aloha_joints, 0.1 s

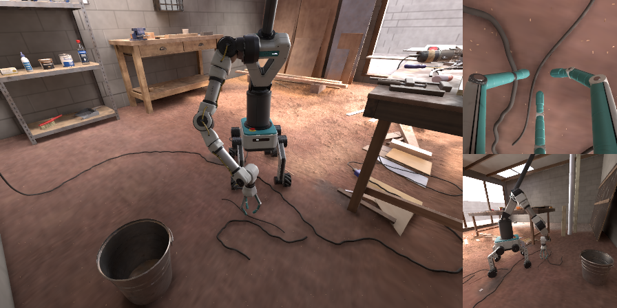R joints 62 26 -86 63 -137 49 101, 470 -113 39, -1 0 -100, -67 74 0, 43, tips 0 -28 200, 24 14 200, -24 14 200. Torso joints 18. Base. Camera 1393 -236 1009, -85 2 -52, 5 100 -3
[1.075, 0.452, -1.498, 1.104, -2.386, 0.855, 1.771, 0.25, 0.000, -0.028, 0.200, 0.024, 0.014, 0.200, -0.024, 0.014, 0.200, 0.018, 0.000, 0.000, 0.000]

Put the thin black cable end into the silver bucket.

[1.060, 0.419, -1.493, 1.029, -2.383, 0.815, 1.744, 0.25, 0.000, -0.028, 0.200, 0.024, 0.014, 0.200, -0.024, 0.014, 0.200, 0.018, 0.000, 0.000, 0.000]
